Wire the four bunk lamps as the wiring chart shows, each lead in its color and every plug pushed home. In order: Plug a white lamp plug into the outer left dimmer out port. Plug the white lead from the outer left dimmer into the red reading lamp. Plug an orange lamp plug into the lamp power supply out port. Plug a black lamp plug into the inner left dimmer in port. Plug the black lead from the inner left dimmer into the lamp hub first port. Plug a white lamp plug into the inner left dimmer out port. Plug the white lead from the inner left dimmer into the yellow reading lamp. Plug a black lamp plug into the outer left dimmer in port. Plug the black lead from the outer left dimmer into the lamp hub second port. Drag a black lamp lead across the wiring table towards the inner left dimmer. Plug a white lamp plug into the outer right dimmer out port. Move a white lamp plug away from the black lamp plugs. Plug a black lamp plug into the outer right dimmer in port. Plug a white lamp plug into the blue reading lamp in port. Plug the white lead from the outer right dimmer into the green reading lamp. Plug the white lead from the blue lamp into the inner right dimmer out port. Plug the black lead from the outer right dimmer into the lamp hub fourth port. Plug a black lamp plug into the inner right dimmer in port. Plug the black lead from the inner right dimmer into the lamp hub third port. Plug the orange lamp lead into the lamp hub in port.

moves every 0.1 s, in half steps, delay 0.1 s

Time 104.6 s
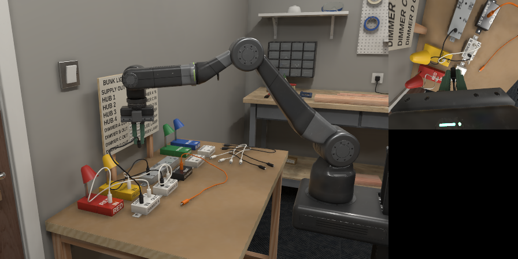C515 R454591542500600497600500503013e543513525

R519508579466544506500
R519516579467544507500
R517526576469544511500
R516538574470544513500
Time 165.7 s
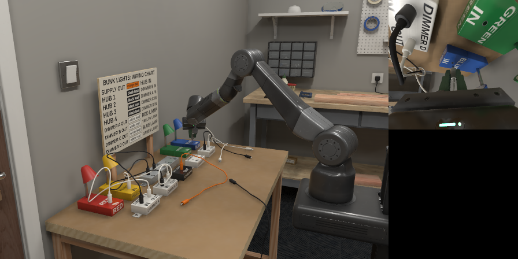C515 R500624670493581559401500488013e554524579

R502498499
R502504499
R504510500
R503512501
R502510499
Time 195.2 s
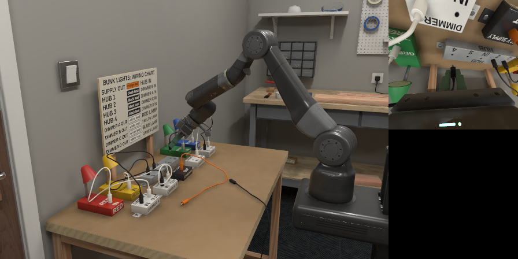C515 R476620613435576504494500400013e562507564

R502522499
R503510498
hold
hold
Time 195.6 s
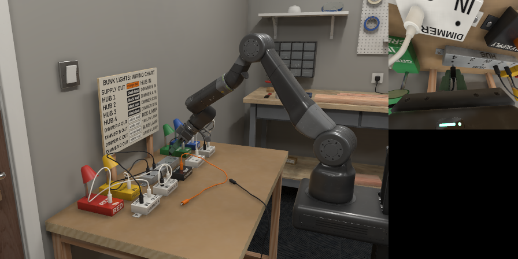C515 R476624613435576504494500400013e559510566

hold
hold
hold
hold
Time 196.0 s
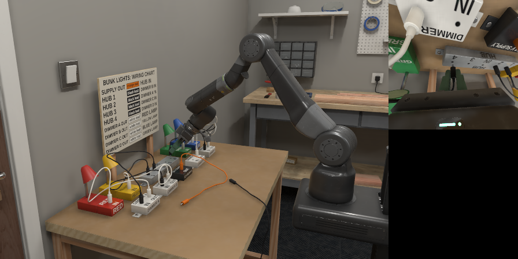C515 R476624613435576504494500400013e559510566

hold
hold
hold
hold
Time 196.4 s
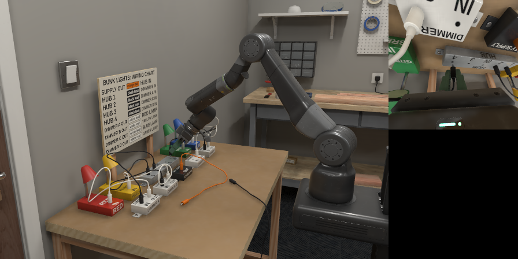C515 R476624613435576504494500400013e559510566

hold
hold
hold
hold
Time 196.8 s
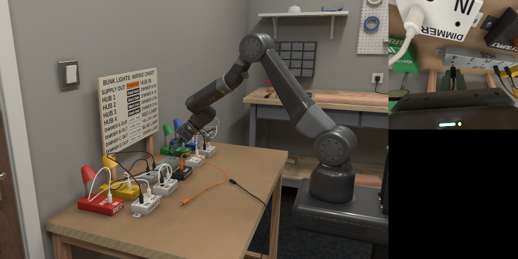C515 R476624613435576504494500400013e559510566

hold
hold
hold
hold
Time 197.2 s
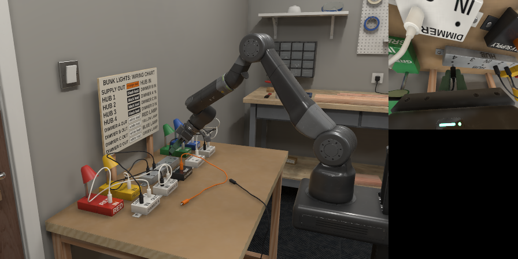C515 R476624613435576504494500400013e559510566

hold
hold
hold
hold
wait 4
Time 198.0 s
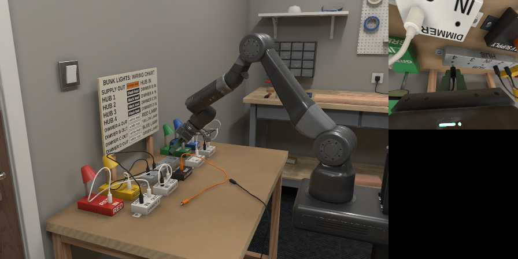C515 R476624613435576504494500400013e559510566

hold
hold
hold
hold
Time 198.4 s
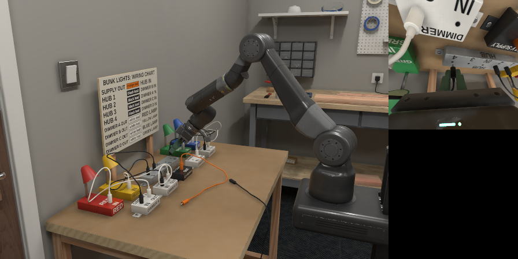C515 R476624613435576504494500400013e559510566

hold
hold
hold
hold
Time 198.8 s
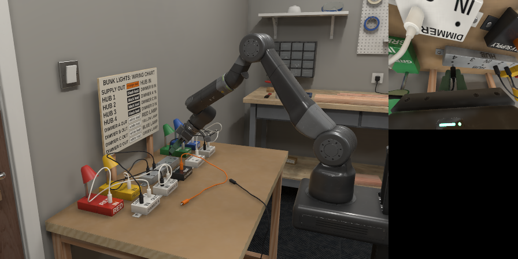C515 R476624613435576504494500400013e559510566

hold
hold
hold
hold
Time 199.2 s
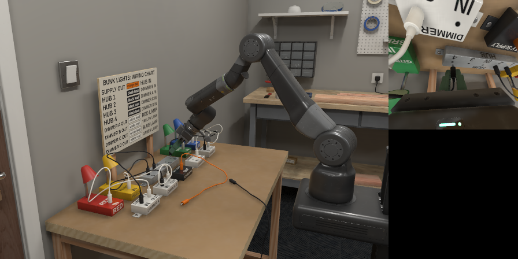C515 R476624613435576504494500400013e559510566

hold
hold
hold
hold
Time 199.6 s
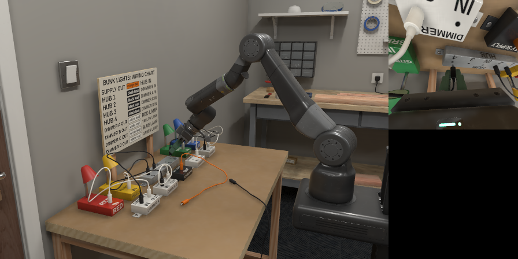C515 R476624613435576504494500400013e559510566

hold
hold
R502504499
R503508501
R503508501
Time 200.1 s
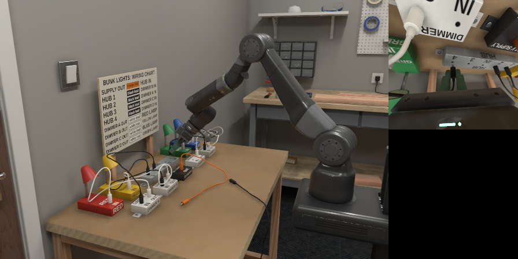C515 R476625613435576504494500400013e559510566

R502508499
R501512497
R502512499
R502514499
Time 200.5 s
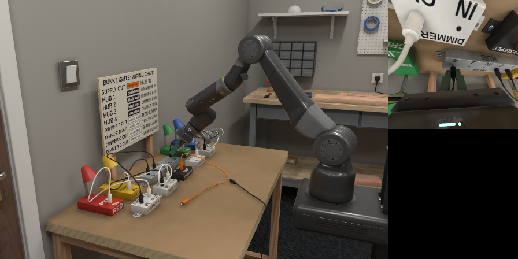C515 R476627613435576504494500400013e558511567

R502518499
R502520499
R500520500
R502508499
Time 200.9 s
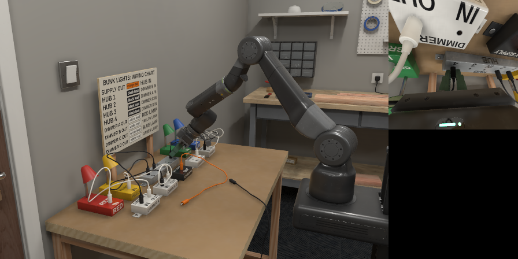C515 R476629613434575504494500400013e558513568

R502502499
R502498499
R502496499
hold
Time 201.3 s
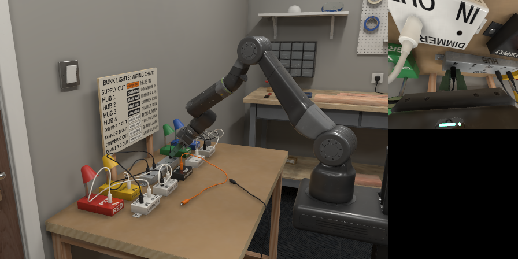C515 R476629613435575504494500400013e558512568

hold
R502496499500500500514
hold
hold
hold
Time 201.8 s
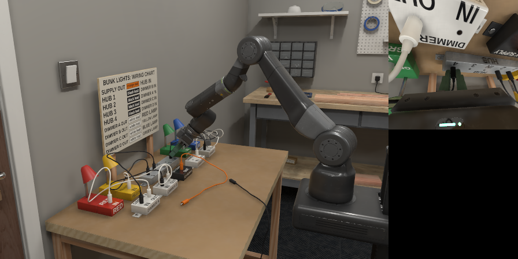C515 R476629614435576503494500400019e558512567

hold
hold
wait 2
R519478496
R537454497
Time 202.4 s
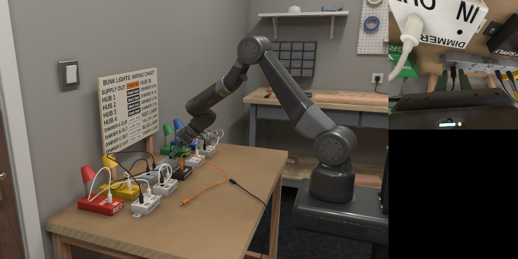C515 R477628613435576504494500400027e559511567

R550426494501496497500
R553410488500490493500
R552408479502478483500
R552416470503466473500
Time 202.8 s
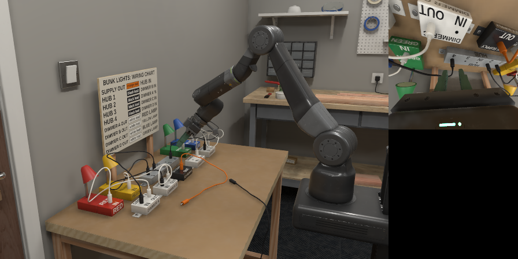C515 R487611612438578500500500400027e571499560

R551430461504460467500
R553444455505458465500
R555460452509456464500
R555472447512456465500
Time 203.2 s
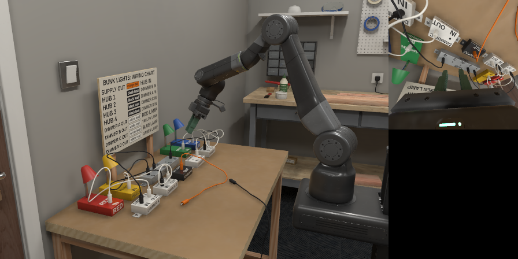C515 R499597603460591488530501405027e578493552

R554480445514456469500
R551488445517456469500
R551494445520456470500
R551500445522456471500
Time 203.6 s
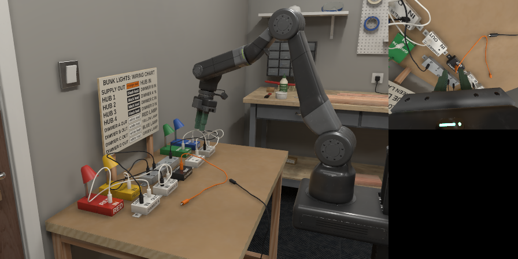C515 R510594592486599491559501420027e581490544

R551506445524456474500
R550508443526456478500
R548512444527456479500
R548518447528458481500
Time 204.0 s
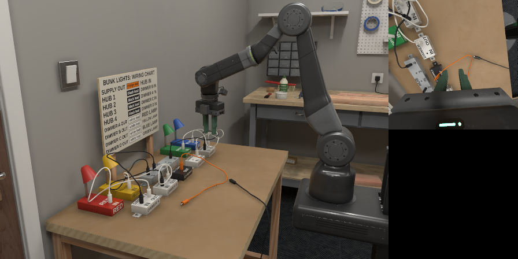C515 R521595580505599509583501444027e585487534

R546524448530458485500
R544526449531458486500
R542530450533458490500
R541536451533456493500
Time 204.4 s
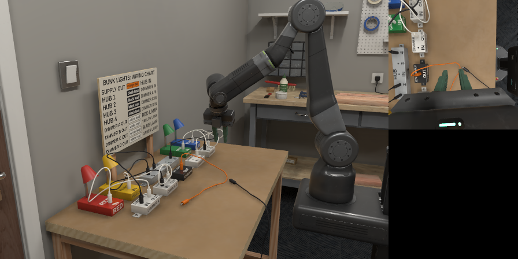C515 R530601568510593535596500473027e590485525

R540540453532456495500
R538544457534458499500
R533552462533458501500
R528558465533458504500
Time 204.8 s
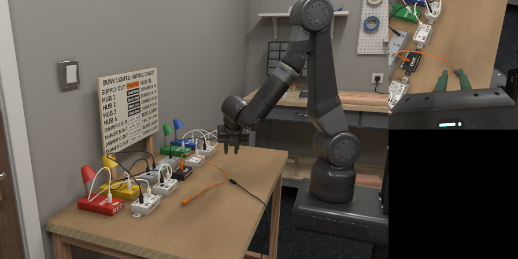C515 R539610558497580559600500506027e586486518

R523562472529460506500
R517564481525466506500
R509562492515478505500
R502552499
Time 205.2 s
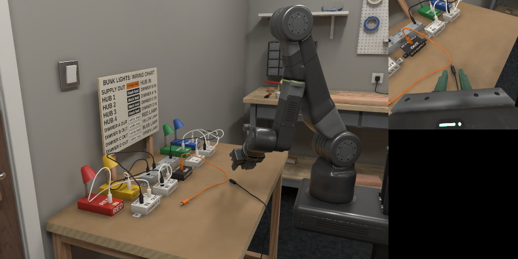C515 R544624552476566571594499533027e563497514

R499530503
hold
hold
hold
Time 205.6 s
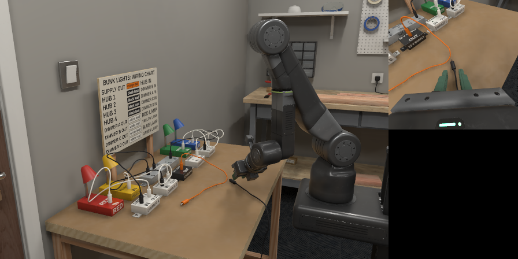C515 R543629553474565571594500535027e558500515

hold
hold
R501500502
R502500503
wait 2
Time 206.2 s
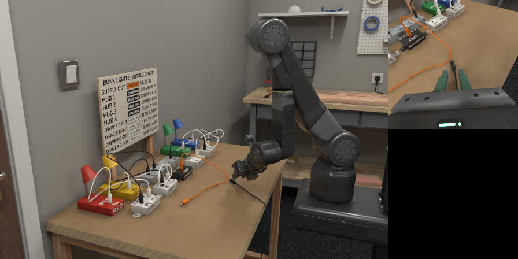C515 R543629553474565571594500535027e558500515

hold
R495508515
R490518531
R487522538
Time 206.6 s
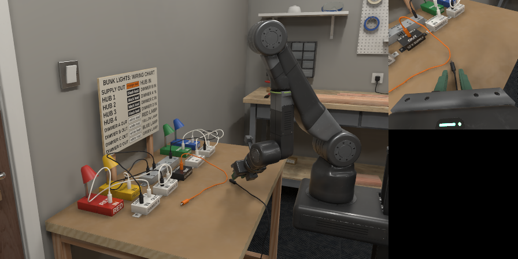C515 R542631556474565571594499535027e554503520

R489524537
R492528526
R496528516
R499518505
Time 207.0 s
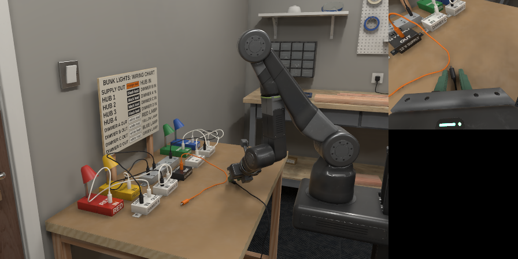C515 R540636562474565571594499535027e549507528

hold
hold
R503498501500500500474
hold
hold
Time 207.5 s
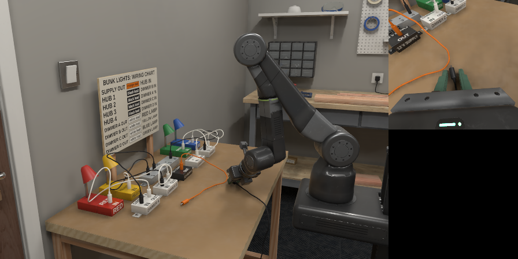C515 R540638562474565571594499535027e546510530

hold
hold
hold
hold
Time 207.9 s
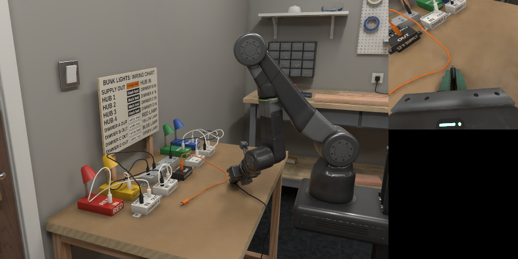C515 R540638562474565571594499535013e546510530

hold
hold
R498474489495500499500
R497448479489500497500
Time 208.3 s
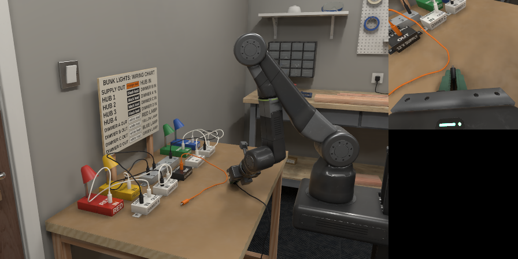C515 R540637562474566571594499535013e550507529

R499426466485500495500
R495414456483500494500
R496410445483500494500
R500412437483500494500
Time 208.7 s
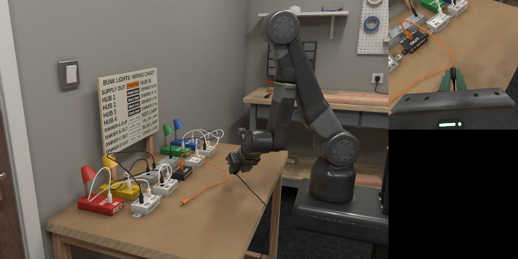C515 R539623555476573564594500535013e572492521

R504418431482500492500
R508424426483500491500
R510428422484498493500
R512430421484498493500
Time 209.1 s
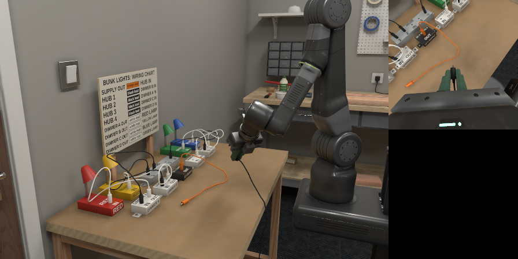C515 R539603538480583552593500536013e608481518

R513430423483498491500
R512430421485498490500
R513428423483498491500
R511428424483498491500
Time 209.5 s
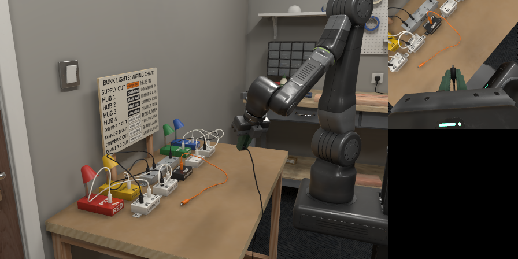C515 R542589522482589542592500538013e620480522

R511428424482498489500
R511430420482498489500
R512432421482498489500
R512434426482498489500
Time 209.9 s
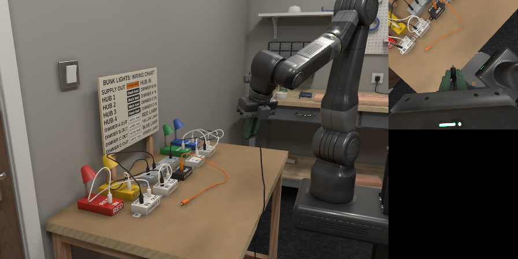C515 R545571502487595527591500541013e626481528

R511434436481498491500
R508434447481498491500
R504428463480500489500
R503420477479502487500
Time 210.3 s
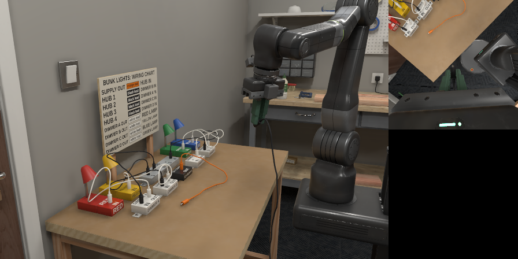C515 R547558489493599514590500544013e627481529

R501416490477504488500
R499416498477508488500
R495416503475514489500
R494416506475518489500
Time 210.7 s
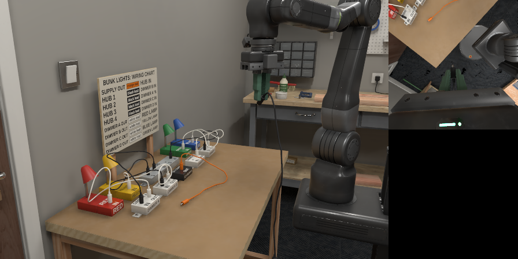C515 R548538486503600494592500540013e630481529

R492416507476518491500
R489420509476518491500
R489436509480516493500
R491454508486512496500
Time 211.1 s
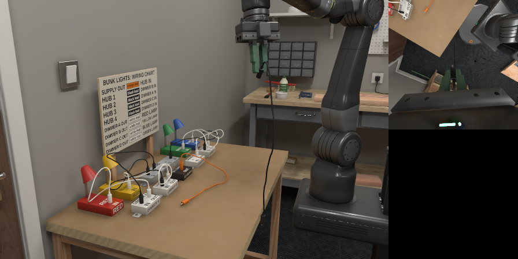C515 R546522487507597477596500528013e629481528

R498476504492506498500
R501492502
R500498500
hold
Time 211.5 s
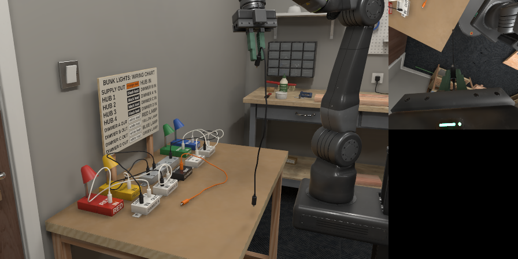C515 R545516488507595470597500523013e629481527

hold
hold
hold
hold
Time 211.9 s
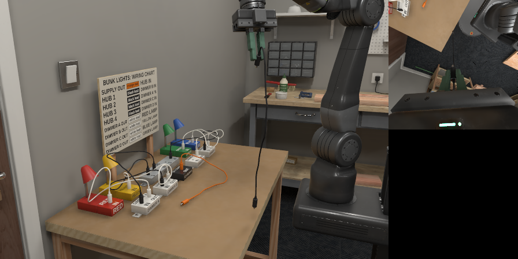C515 R545516488507595470597500523013e629481526

hold
hold
hold
hold
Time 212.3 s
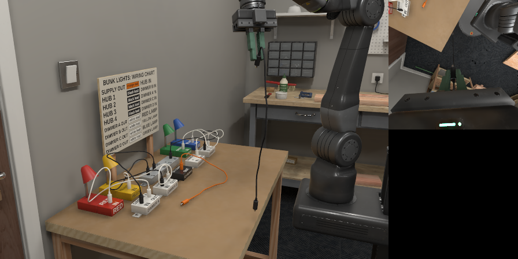C515 R545516488507595470597500523013e629481526

hold
hold
hold
hold
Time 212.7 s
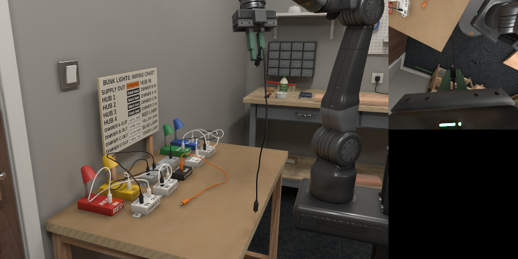C515 R545516488507595470597500523013e629481526

hold
hold
hold
hold
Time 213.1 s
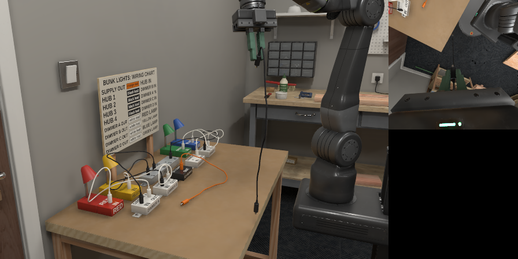C515 R545516488507595470597500523013e629481526

hold
hold
hold
hold
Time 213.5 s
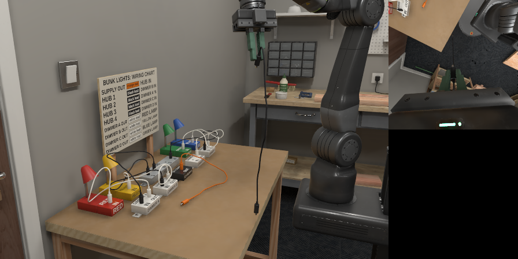C515 R545516488507595470597500523013e629481526

hold
hold
hold
hold
